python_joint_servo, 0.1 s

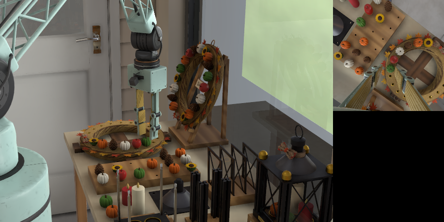R joints 42 57 93 0 30 21, 658 -560 103, 0 0 -100, 88 47 0, 49. Torso joints 283. Base. Camera -1123 -53 858, 89 -29 -35, -31 -95 1
arm.servo_j([0.727, 0.994, 1.628, -0.008, 0.521, 0.362])
arm.gripper.move(0.049)
torso.move(0.283)
base.move(0.000, 0.000, 0.000)

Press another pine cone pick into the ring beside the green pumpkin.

arm.servo_j([0.767, 0.959, 1.674, -0.008, 0.518, 0.208])
